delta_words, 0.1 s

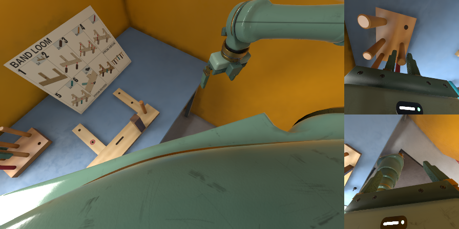R 179 397 307, 1 100 -1, 95 0 31, 110. L -623 518 56, -1 100 0, 84 1 -54, 27. Base. Camera 627, 2 92 39, 100 -2 0

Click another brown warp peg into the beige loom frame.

R right 0 L right 0 tipaway 0 close 27 B500500500
